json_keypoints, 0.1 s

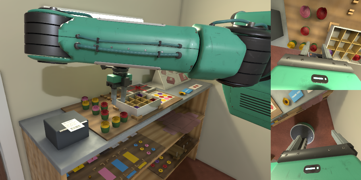R 412 -405 1074, 0 0 -100, 0 -100 0, 110. L 507 305 891, -3 6 -100, 23 -97 -7, 44. Base. Camera -106 654 1195, 77 -55 -33, -57 -82 4
{"right": {"points": [412.4, -405.5, 1194.0, 412.2, -340.4, 1074.1, 412.2, -470.4, 1073.9]}, "left": {"points": [509.6, 297.5, 1011.0, 514.0, 274.1, 889.1, 499.0, 336.2, 893.5]}, "base": [0.0, 0.0, 0.000]}

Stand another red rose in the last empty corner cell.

{"right": {"points": [412.3, -406.1, 1193.9, 412.0, -340.8, 1074.1, 412.0, -470.8, 1073.8]}, "left": {"points": [519.2, 341.8, 1007.5, 525.9, 313.1, 886.9, 510.8, 375.4, 888.2]}}
